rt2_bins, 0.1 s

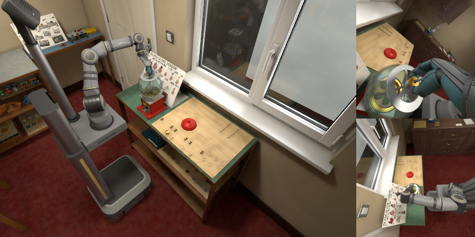R 464 0 1130, 1 -1 -100, -28 -96 1, 16, tips 3 26 103, 22 50 104, 7 58 106. Base. Camera -182 -959 1920, 47 49 -74, 73 -69 0

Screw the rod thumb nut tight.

0 128 128 128 128 128 128 196 128 126 128 128 130 128 128 129 128 128 128 128
